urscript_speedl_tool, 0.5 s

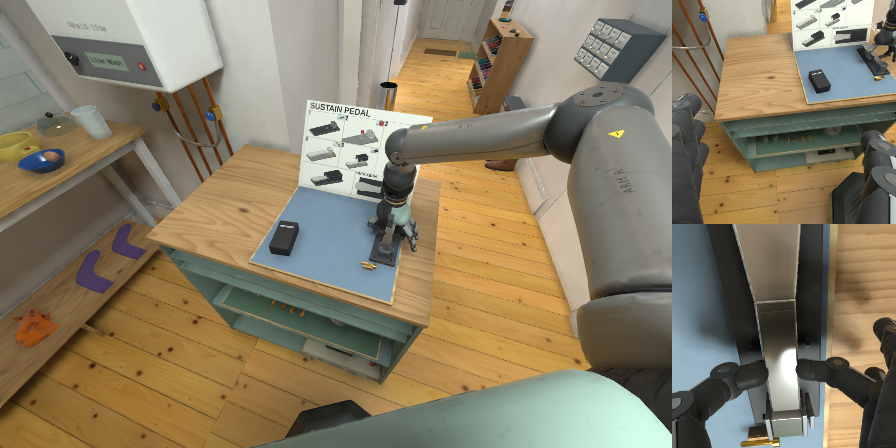R 163 593 479, 5 100 -2, 95 -5 -32, 20, tips 0 -21 129, 23 78 145, 0 16 130, -23 78 145. L -479 232 134, 36 50 79, 88 9 -46, 126, tips 0 76 145, 23 -74 147, 0 -74 147, -23 -74 147. Head -11 48. Camera 629, 0 75 67, 100 0 0

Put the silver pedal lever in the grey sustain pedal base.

speedl(in_tool([-0.001, 0.000, 0.002, 0.00, 0.00, 0.00]), a=5) # right
rq_move(204) # right
set_thumb([0.000, -0.041, 0.019]) # right
set_index([0.000, 0.000, 0.000]) # right
set_middle([0.000, 0.062, 0.040]) # right
set_ring([0.000, 0.000, 0.000]) # right
speedl(in_tool([0.000, 0.000, 0.000, 0.00, 0.00, 0.00]), a=5) # left
rq_move(0) # left
set_thumb([0.000, 0.000, 0.000]) # left
set_index([0.000, 0.000, 0.000]) # left
set_middle([0.000, 0.000, 0.000]) # left
set_ring([0.000, 0.000, 0.000]) # left
set_head([0.00, 0.00])
